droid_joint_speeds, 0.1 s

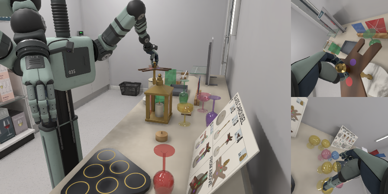R joints 158 50 37 111 74 -1 -13, 487 -364 349, 0 0 -100, 87 -50 0, 81, tips 13 -10 103, 18 89 104, 3 90 105, -11 90 102. L joints 131 0 -91 133 -38 2 33, 209 563 280, 0 0 -100, 0 -100 0, 23, tips 15 -22 104, 20 -58 105, 5 -57 105, -8 -36 46. Torso joints 815. Base. Camera 881 -579 513, -52 79 -33, 84 54 -1

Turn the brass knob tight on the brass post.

[0.00, 0.00, 0.00, -0.01, 0.00, 0.00, 0.00, 0.00, 0.000, 0.000, 0.000, 0.000, 0.000, 0.000, 0.000, 0.000, 0.000, 0.000, 0.000, 0.000, 0.94, 0.75, -0.33, -0.16, -0.82, -0.05, -2.77, 0.90, 0.000, 0.000, 0.000, 0.000, 0.000, 0.000, 0.000, 0.000, 0.000, 0.000, 0.000, 0.000, -0.001, 0.000, 0.000, 0.00]
